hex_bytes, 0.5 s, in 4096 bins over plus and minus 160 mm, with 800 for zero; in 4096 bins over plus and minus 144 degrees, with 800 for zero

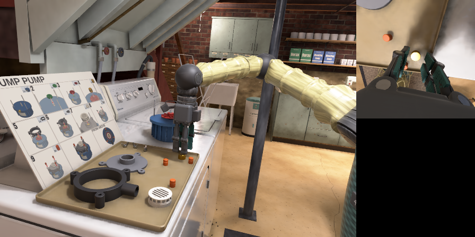R 38 290 794, 0 100 0, 39 0 92, 39. Camera 342, 2 24 97, 100 -7 0

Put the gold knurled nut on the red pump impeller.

805801836800800800A5C
